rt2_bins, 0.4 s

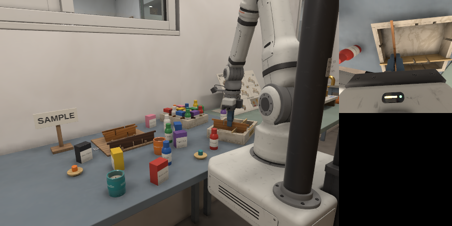R 368 -115 70, 2 1 -100, 43 -91 0, 4. Base. Camera -289 583 368, 83 -49 -25, -51 -86 -3

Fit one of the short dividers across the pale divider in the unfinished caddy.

0 129 129 120 126 132 128 255 128 128 128
